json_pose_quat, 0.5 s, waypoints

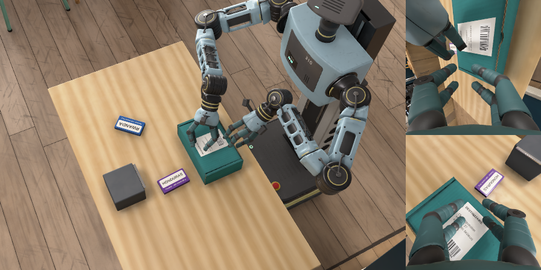R 547 67 111, 44 45 -77, 72 -69 1, 30, tips 19 -23 131, 19 23 131, -19 25 131, -19 -24 131. L 440 123 143, 66 0 -75, -75 1 -66, 24, tips 18 4 131, 19 -36 132, -19 -36 131, -19 4 131. Base. Camera 947 764 1567, -25 -43 -87, -89 45 4
{"right": {"position": [0.547, 0.067, 0.111], "rotation": [0.129, -0.866, -0.371, -0.311], "gripper": 0.030, "thumb": [0.019, -0.023, 0.131], "index": [0.019, 0.023, 0.131], "middle": [-0.019, 0.025, 0.131], "ring": [-0.019, -0.024, 0.131]}, "left": {"position": [0.440, 0.123, 0.143], "rotation": [0.252, -0.659, 0.664, -0.248], "gripper": 0.024, "thumb": [0.018, 0.004, 0.131], "index": [0.019, -0.036, 0.132], "middle": [-0.019, -0.036, 0.131], "ring": [-0.019, 0.004, 0.131]}, "base": [0.000, 0.000, 0.000]}

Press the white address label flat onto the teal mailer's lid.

{"right": {"position": [0.531, 0.065, 0.108], "rotation": [0.061, -0.921, -0.166, -0.348], "middle": [-0.019, 0.024, 0.131], "ring": [-0.019, -0.023, 0.131]}, "left": {"position": [0.463, 0.218, 0.169], "rotation": [0.172, -0.683, 0.688, -0.174], "thumb": [0.018, 0.004, 0.130], "index": [0.019, -0.037, 0.132], "middle": [-0.019, -0.037, 0.131], "ring": [-0.019, 0.003, 0.131]}}
